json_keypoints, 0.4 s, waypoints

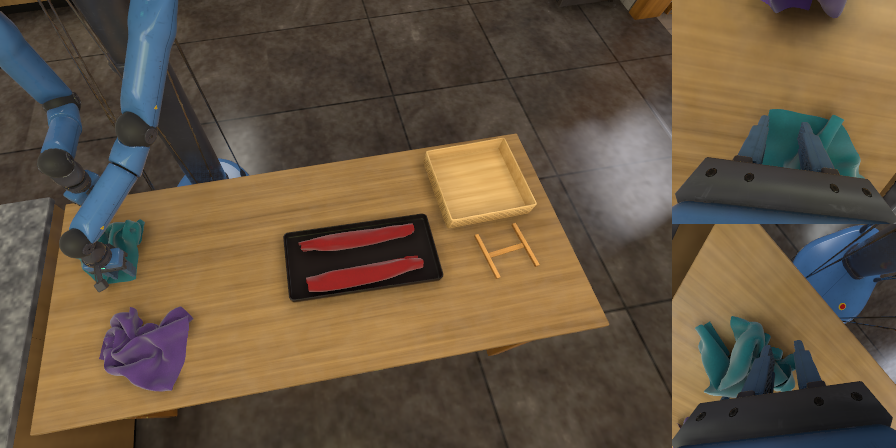R 332 -154 97, 0 0 -100, -81 59 0, 29. L 537 -120 30, 0 0 -100, -2 -100 0, 42. Base. Camera 1034 459 1121, -44 6 -90, 19 98 -2
{"right": {"points": [332.2, -154.3, 216.8, 352.3, -168.8, 96.8, 312.2, -139.8, 96.8]}, "left": {"points": [537.1, -120.0, 150.0, 536.1, -151.3, 30.1, 537.5, -89.6, 29.9]}, "base": [0.0, 0.0, 0.000]}

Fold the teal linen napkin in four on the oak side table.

{"left": {"points": [539.0, -124.1, 132.8, 538.0, -155.4, 13.0, 539.4, -93.8, 12.7]}, "base": [-0.1, -0.1, 0.000]}
